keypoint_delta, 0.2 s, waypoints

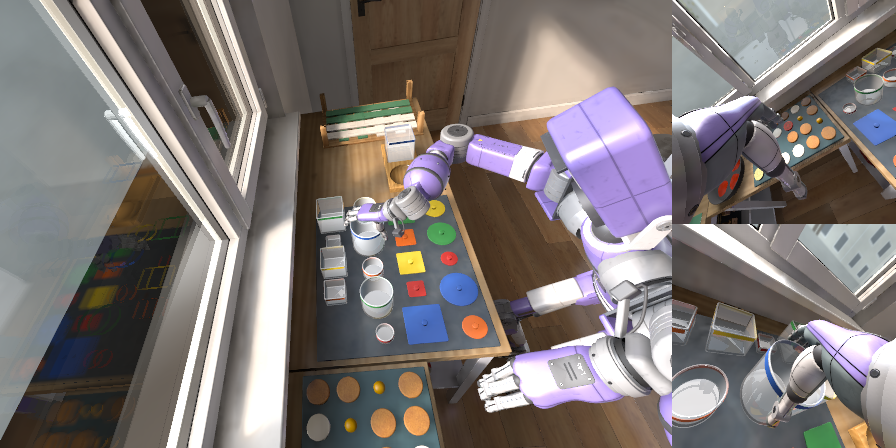R -14 820 620, -15 99 8, -88 -17 45, 96, tips 7 -14 121, 21 117 117, 4 110 121, -13 110 118. L 214 577 119, 0 100 0, 100 0 5, 96, tips 15 12 123, 21 -106 124, 4 -106 125, -13 -107 122. Base. Camera 915, -11 77 63, 99 13 0

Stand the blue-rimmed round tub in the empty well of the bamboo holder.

R500500500t496502499i500500500m500493501r500492502 L500500500 B500500500
